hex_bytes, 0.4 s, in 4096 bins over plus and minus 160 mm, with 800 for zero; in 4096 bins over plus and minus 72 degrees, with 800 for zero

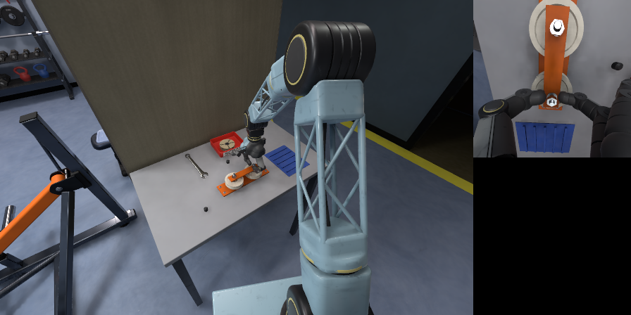R 77 720 693, 0 100 0, -56 0 83, 20, tips 0 -23 158, 30 123 159, 0 21 160, -30 120 161. Camera 789, 0 69 73, 100 0 0

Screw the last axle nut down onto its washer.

79F799804800800800DE08008008008008008008008008008007F580C
